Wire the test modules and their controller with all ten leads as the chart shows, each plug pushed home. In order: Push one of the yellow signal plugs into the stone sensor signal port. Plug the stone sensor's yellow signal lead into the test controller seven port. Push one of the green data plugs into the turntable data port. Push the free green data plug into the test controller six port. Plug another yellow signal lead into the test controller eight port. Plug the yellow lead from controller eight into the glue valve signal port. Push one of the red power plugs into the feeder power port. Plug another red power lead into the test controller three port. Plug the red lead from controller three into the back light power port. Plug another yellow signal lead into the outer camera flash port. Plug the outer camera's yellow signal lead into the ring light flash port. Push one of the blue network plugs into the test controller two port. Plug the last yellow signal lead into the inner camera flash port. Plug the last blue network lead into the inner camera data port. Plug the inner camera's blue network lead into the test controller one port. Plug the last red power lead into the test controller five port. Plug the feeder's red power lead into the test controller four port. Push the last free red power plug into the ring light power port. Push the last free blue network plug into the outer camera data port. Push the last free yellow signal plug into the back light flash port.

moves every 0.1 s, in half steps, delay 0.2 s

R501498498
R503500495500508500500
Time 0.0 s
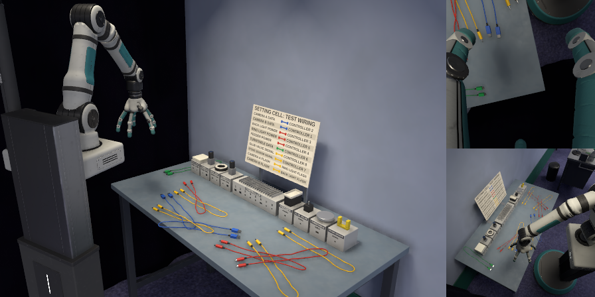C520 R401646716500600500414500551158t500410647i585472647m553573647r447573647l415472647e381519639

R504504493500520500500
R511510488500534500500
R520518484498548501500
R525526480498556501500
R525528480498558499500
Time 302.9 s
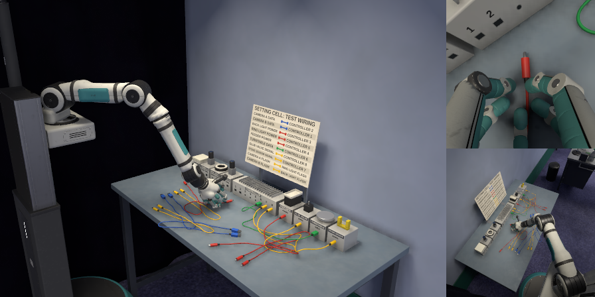C520 R496727694548575546446566448029t500477646i522493647m513518644r487518643l479493646e412595674

R480466498499518502500t500505500m496494501r504494501
R475462499497526503500i497501500m493490500r507490500l503501500
R472464498497526503500t500503499i495501498m498497498r502497498l504501498
R472464498497526505500t500500501i499500500m500500499r500500499l501500500
R474466497497526505500t500499500m498497500r502497500
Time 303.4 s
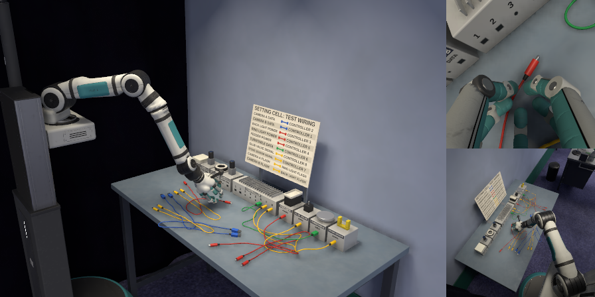C520 R492720693552576538438565455026t500482646i518494647m513518647r487518647l482494647e411585676

R481474499497520505500t500502499i497501499m497496499r503496499l503501499
R490488501t500499500i501500500m498497500r502497500l499500500
Rt500499500
Rt500499501
hold
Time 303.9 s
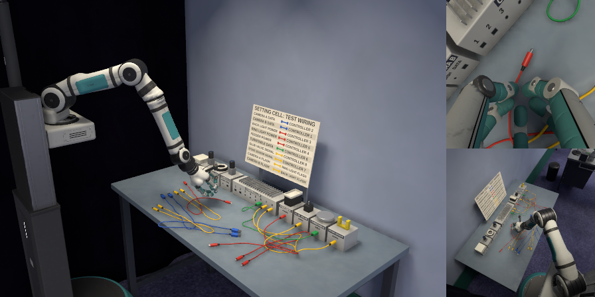C520 R488714693555579528430561465021t500482646i516495646m511515646r489515646l484495646e408574680

hold
R497494503494510508500
R496490507489520518500
R498488515491526519500
R501490516496530516500
R501492518498530513500
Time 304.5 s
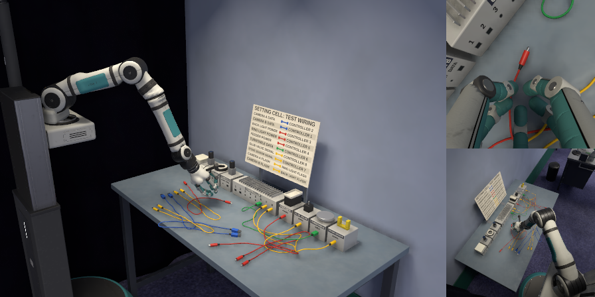C520 R488714693551583521423556467022t500481647i518494646m511516646r489515646l482494646e408572683

R502492520501536510500
R502494529505546509500
R500498529506544507500
R499498519505530503500
R500498508504518499500
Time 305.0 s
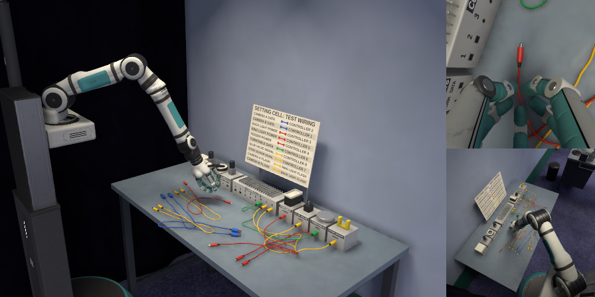C520 R489713698545589506411545495022t500481647i518494646m511516646r489515646l482494646e407570692

R500498508501514498500
R498500509501514498500
R498498509501514496500
R500498506501514496500
R500498508503514495500
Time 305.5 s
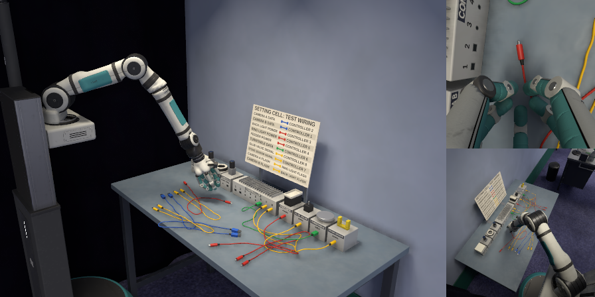C520 R490713702544590500411543515022t500481647i518494646m511516646r489515646l482494646e407570696

R499500511501516496500
R498502513496524493500
R501504516493532490500
R501504518490534488500
R502506514483530484500
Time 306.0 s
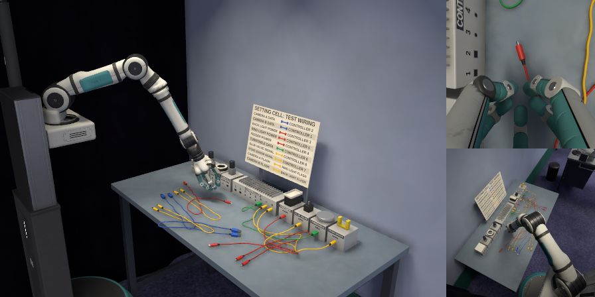C520 R490713704547588493416547528022t500481647i518494646m511515646r489515646l482494646e407571700

R500506508480524481500
R499502504485514486500
hold
hold
hold
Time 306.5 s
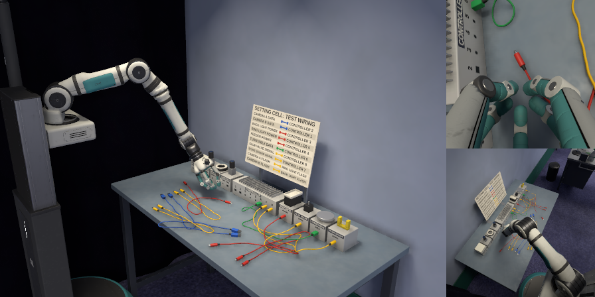C520 R491714707553579470431561539022t500481647i518494646m511515646r489515646l482494646e407577711

hold
hold
R498502499
hold
hold
R499496498
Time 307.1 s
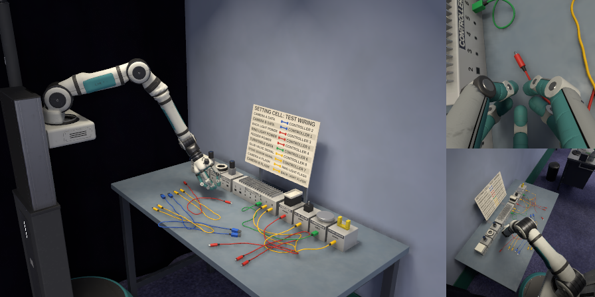C520 R491715707554579470432562539022t500481647i518494646m511515646r489515646l482494646e407578711

hold
R503502495t500498499i501499500m501501500r499501500l499499500
R521522481
R540540465500502500500t500499500
R546550457i501500500
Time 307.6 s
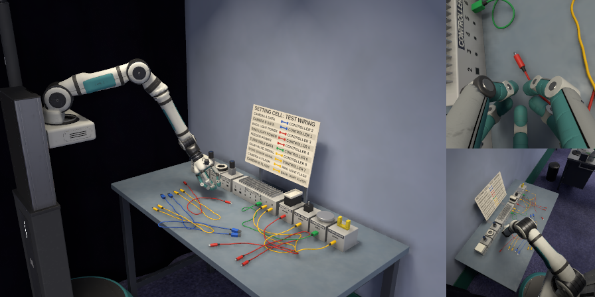C520 R492715706554579470432562539022t500481647i518494646m511516646r489516646l482494646e407578711

R543546462500502500500l499500500
R526536475
R510524491
R502512499
R498506501
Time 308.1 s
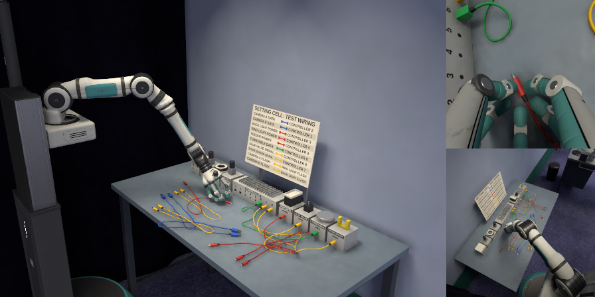C520 R502727697553579469432561540024t500480647i519494646m512516646r488516646l481494646e411594705

Rm500503502r499503502
Rt500502500i498501500m499502502r499502502l501501500
R498504499t500505500i495502500m497500502r502499502l505502500
Rt500505500m497499501r504497502l508503500
Rt500505500i495501500m497499501r502499501l505501500
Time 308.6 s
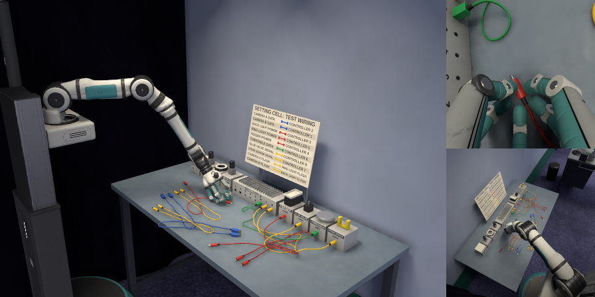C520 R502728697553579469432561540020t500480647i519494647m512513645r489513645l481494646e411595705

Rt500505500i495501500m500502501r503498501l505501500
R498502499t500503500i497501500m499502501r502500501
Rt500504498i495502497m496497498r504496498l506502497
Rt500506497i491503495m493494497r506493496l510503495
Rm493494496r506494495l509503495
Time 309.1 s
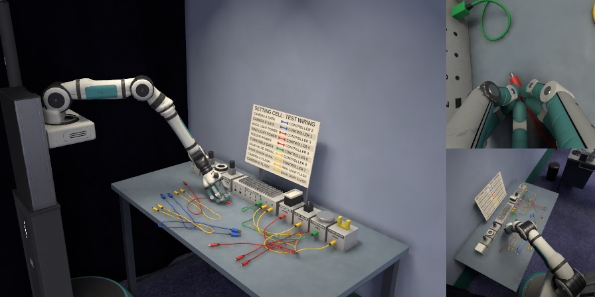C520 R502728697553579469432561540009t500488647i513496647m510510646r492509647l487496647e411596705

Rt500505497m493494496r507494495l509504495
R498500499m494496497r506495496l508503496
R498502499
Rt500504498
hold
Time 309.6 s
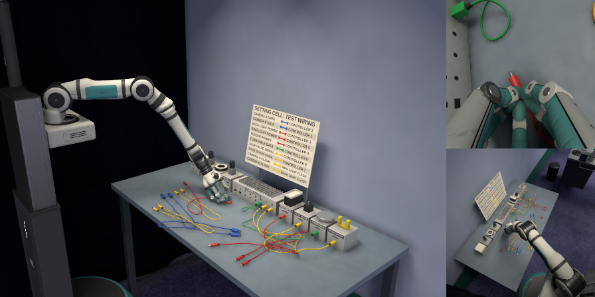C520 R502728697553579469432562540006t500490646i510496646m508508646r492507646l489496646e411596705

R498500499
R498496499
R498490499
R498482499
R498472501m494495496
R500458500
R498448501
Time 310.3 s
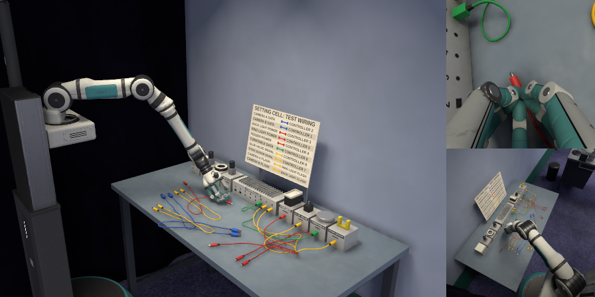C520 R502727697553579469432561540006t500490646i510496646m508508646r492508646l490496647e411594705

R498438499
R498438499
R498460499
hold
R498498501
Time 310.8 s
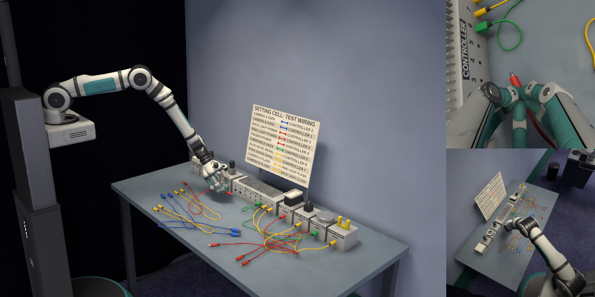C520 R502714697553579469432562540006t500490646i510496646m508508646r492508646l490496647e409582705

hold
hold
R499496496509488503500
R502496491517472509500
R506496484517458509500
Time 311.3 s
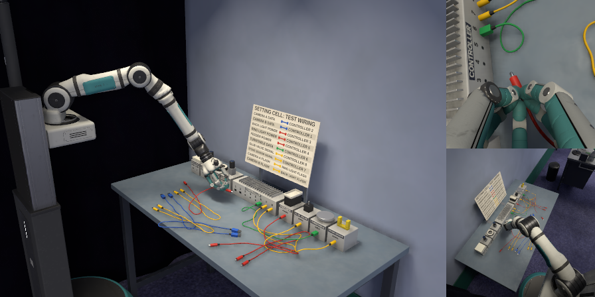C520 R502712697553579469432561540006t500490646i510496646m508508646r492508646l490496647e409581705

R509500481511448507500
R511502482500446506500
R512502484492448502500
R509502489494460500500
R506500492496474499500
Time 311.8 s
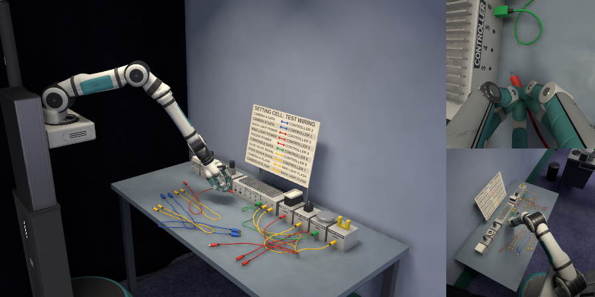C520 R505712695553585496417553516006t500490646i510496646m508508646r492508646l490496647e410578693

R504500493497482497500
R503500495497484497500
R501502496496484495500
R503502495496482495500
R508506491500468492500
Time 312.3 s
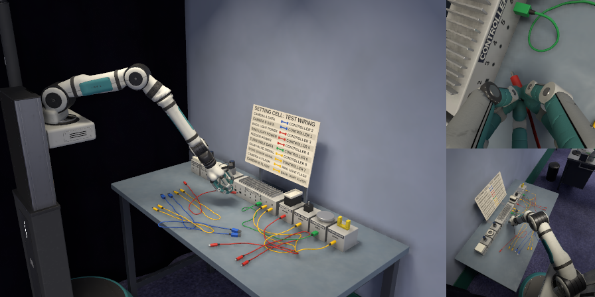C520 R507713693553585506416553492006t500490646i510496646m508508646r492508646l490496647e410580689

R515512487503454489500
R519520488506448484500
R521528494508448479500
R518530499514456477500
R513528502519466480500
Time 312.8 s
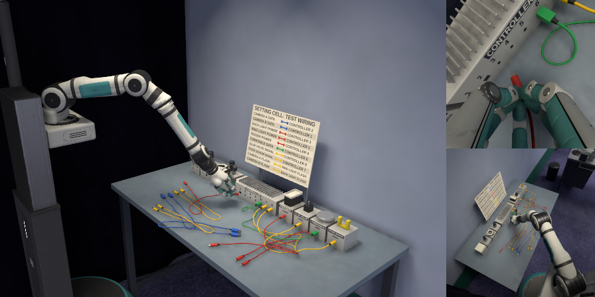C520 R511716691555580524428560466006t500490646i510496646m508508646r492508646l490496647e412587681

R505516503515480487500
hold
hold
hold
R498498501
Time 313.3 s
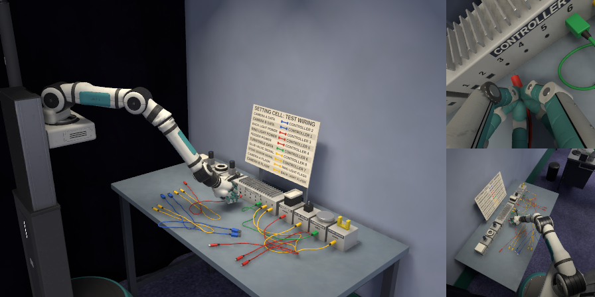C520 R514722692557568546447573457006t500490646i510496646m508508646r492508646l490496647e412602674

hold
hold
R498496501
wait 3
R502496506498496501500
R509496510497492503500
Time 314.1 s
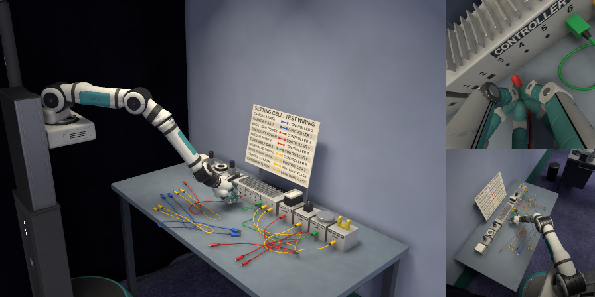C520 R514722692557568546447573457006t500490646i510496646m508508646r492508646l490496647e412602674

R512498513495492506500
R512498511495494506500
R507498508
R504496507500498500500
R507496508
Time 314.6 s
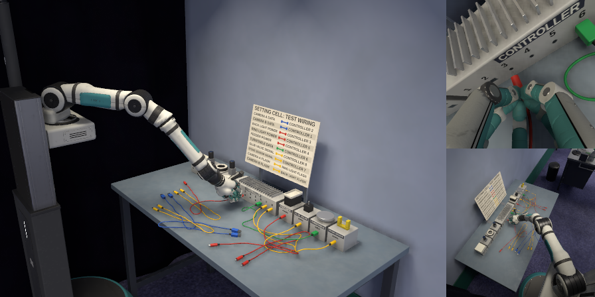C520 R517722694552571547447570452006t500490646i510496646m508508646r492508646l490496647e412606675

R507498508
Rr506494495l508503495
Rt500506497i492503495m494493495r506493495l509503495
Ri491503495m493492495r507492494l510504494
Rt500507496i490503494m492491493r508490493l511504493
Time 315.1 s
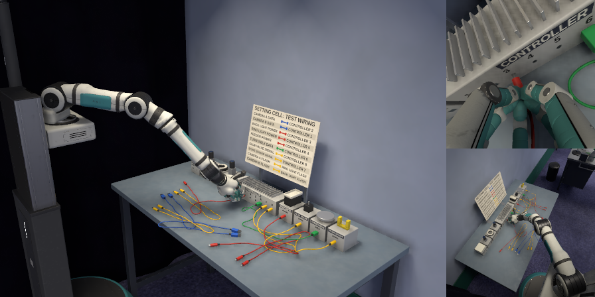C520 R519722696551572547447570452006t500490646i510497646m508509646r493508646l490496646e412608676

R499496502501500498500t500507495i489504493m491490492r509489492l513504492
R499496502509500489500t500499501i501499501m499500500r501500500l501500500
R499496502517500480500t500502499i496501498m496496497r504496497l505502497
R498498501522500477500t500506497i491503495m493491494r507491494l511503494
R498498499522500475500t500509495i487504492m490488491r509488491l514505491
R497500497522500475500
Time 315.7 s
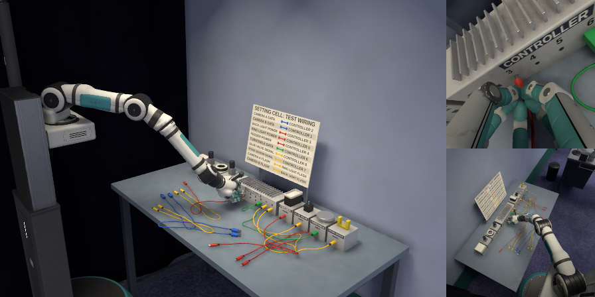C520 R519722696557563552453578458007t500490646i511497646m509510647r493509647l490497647e412609675

R498498501522500477500
R501498504514500485500l513504492
R506496507
R509494510501500498500
R512494511
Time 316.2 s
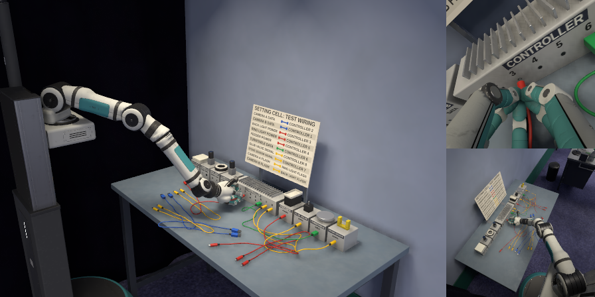C520 R518722696566544561467590471006t500491645i509498645m508510647r492508646l490497646e410619671

R514492512r509490492
R515490514t500503498i495501497m494493495r506495496l507502496
R515490514t500504498i494501497m493492495r507494496l508503496
Rt500503498m494492495r506494496l507502496
R507494508i494500497
